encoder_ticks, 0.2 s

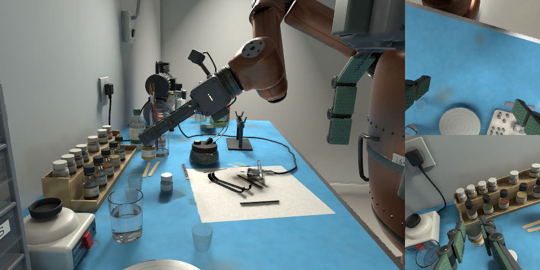R joints 126 38 -115 114 47 -68 -56, 731 19 164, 82 -3 -58, -4 -100 0, 26. L joints 99 97 -68 116 -67 98 -136, 441 318 221, 0 0 -100, 0 100 0, 138. Torso joints 249. Camera 609 606 327, 2 -96 -27, -100 -3 3
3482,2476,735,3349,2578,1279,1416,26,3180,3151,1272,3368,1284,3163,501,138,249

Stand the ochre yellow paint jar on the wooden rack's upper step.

3475,2455,734,3279,2652,1233,1427,16,3180,3151,1272,3367,1284,3163,501,138,249
